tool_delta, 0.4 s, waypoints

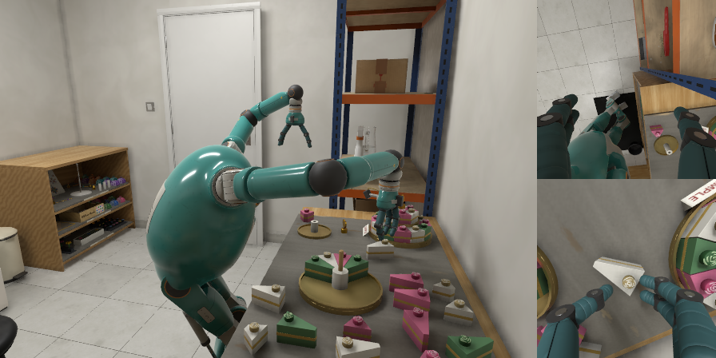R 370 446 1032, 0 100 0, 68 0 73, 36, tips 0 -27 145, 12 26 146, -12 26 146. L 123 247 1639, 0 100 1, 89 0 -45, 126, tips 0 75 145, 12 -74 147, -12 -74 147. Base. Camera 541, 0 25 97, 100 1 0

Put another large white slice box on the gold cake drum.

R500502505499500500497t500503500i500496500m500496500 L500500500 B500500500
